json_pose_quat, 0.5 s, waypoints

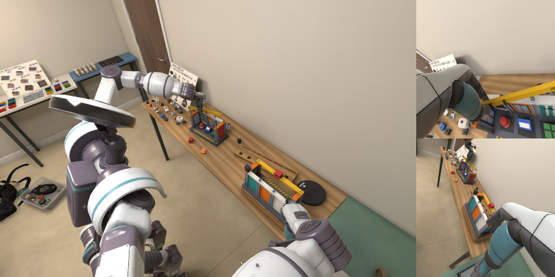R 430 -569 344, 0 0 -100, 71 70 0, 119, tips 21 -14 152, 30 130 154, 6 130 154. L 743 374 197, 3 4 -100, -76 -65 -5, 0, tips 20 -47 152, 24 -70 154, 9 -54 83. Camera 105 -689 1065, 39 62 -68, 78 -61 -11
{"right": {"position": [0.430, -0.569, 0.344], "rotation": [0.001, 0.384, 0.923, 0.000], "gripper": 0.119, "thumb": [0.021, -0.014, 0.152], "index": [0.030, 0.130, 0.154], "middle": [0.006, 0.130, 0.154]}, "left": {"position": [0.743, 0.374, 0.197], "rotation": [0.025, -0.908, 0.417, -0.005], "gripper": 0.000, "thumb": [0.020, -0.047, 0.152], "index": [0.024, -0.070, 0.154], "middle": [0.009, -0.054, 0.083]}}

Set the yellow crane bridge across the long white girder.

{"right": {"position": [0.430, -0.568, 0.344], "middle": [0.006, 0.130, 0.155]}, "left": {"position": [0.725, 0.349, 0.194], "rotation": [0.023, -0.821, 0.571, -0.011], "thumb": [0.026, -0.072, 0.142], "index": [0.029, -0.046, 0.143], "middle": [0.009, -0.055, 0.079]}}
